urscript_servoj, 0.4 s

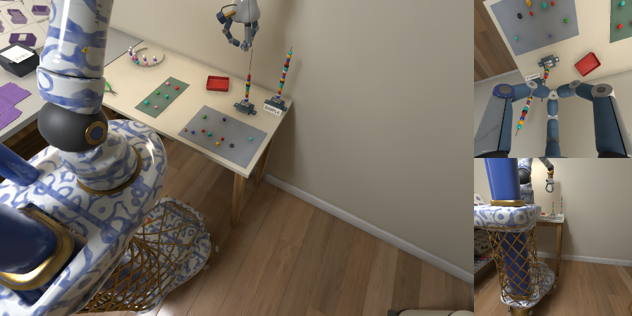R joints -5 34 -26 79 15 71 -65, 573 -111 1061, 1 0 -100, 74 67 0, 14, tips 0 -15 132, 14 8 132, -13 7 132. Torso joints 562. Base. Camera -61 -405 1479, 50 21 -84, 47 -88 6
servoj([-0.0839, 0.5891, -0.4597, 1.3717, 0.2647, 1.2354, -1.1341])
rq_move(230)
set_thumb([0.000, -0.015, 0.132])
set_index([0.014, 0.008, 0.132])
set_middle([-0.013, 0.007, 0.132])
set_torso([0.562])
set_base([0.000, 0.000, 0.0000])

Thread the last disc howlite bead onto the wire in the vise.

servoj([-0.0264, 0.6642, -0.4913, 1.1940, 0.3038, 1.3479, -1.1807])
rq_move(234)
set_thumb([0.000, -0.014, 0.131])
set_index([0.012, 0.007, 0.132])
set_middle([-0.012, 0.007, 0.132])
set_torso([0.561])
